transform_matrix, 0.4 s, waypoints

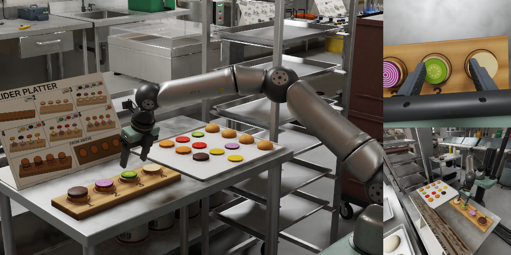R 718 257 77, 35 1 -94, 2 -100 0, 66. Camera -555 1243 725, 68 -66 -32, -69 -72 0
matrix: 0.936 0.015 0.351 0.718 0.014 -1.000 0.006 0.257 0.351 -0.001 -0.936 0.077; gripper: 0.066

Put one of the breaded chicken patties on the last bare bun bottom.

matrix: 0.939 0.008 0.345 0.761 0.009 -1.000 -0.002 0.107 0.345 0.005 -0.939 0.070
